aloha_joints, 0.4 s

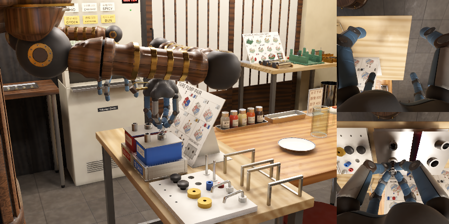R joints 17 81 -91 112 81 -92 50, 521 91 176, 0 0 -100, 71 71 0, 18, tips 0 -19 179, 19 -1 178, 0 19 179, -19 -1 179. L joints 93 87 -93 116 86 -88 -23, 498 571 194, 1 -1 -100, -70 71 -1, 176, tips 0 98 179, 97 0 179, 0 -98 179, -98 0 179. Torso joints 322. Base. Camera -25 -1191 639, 39 87 -29, 91 -42 -2
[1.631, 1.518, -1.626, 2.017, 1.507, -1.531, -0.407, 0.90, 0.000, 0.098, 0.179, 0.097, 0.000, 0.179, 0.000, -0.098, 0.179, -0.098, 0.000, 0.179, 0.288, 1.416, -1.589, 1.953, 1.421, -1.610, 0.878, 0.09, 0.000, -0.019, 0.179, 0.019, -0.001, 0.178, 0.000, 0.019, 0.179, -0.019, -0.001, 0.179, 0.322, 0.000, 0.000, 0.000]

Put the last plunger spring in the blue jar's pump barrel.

[1.632, 1.518, -1.626, 2.017, 1.507, -1.531, -0.408, 0.90, 0.000, 0.098, 0.179, 0.098, 0.000, 0.179, 0.001, -0.098, 0.179, -0.098, 0.001, 0.179, 0.291, 1.401, -1.603, 1.953, 1.401, -1.600, 0.876, 0.01, 0.000, -0.013, 0.176, 0.011, -0.001, 0.174, 0.001, 0.012, 0.175, -0.013, -0.001, 0.176, 0.322, 0.000, 0.000, 0.000]
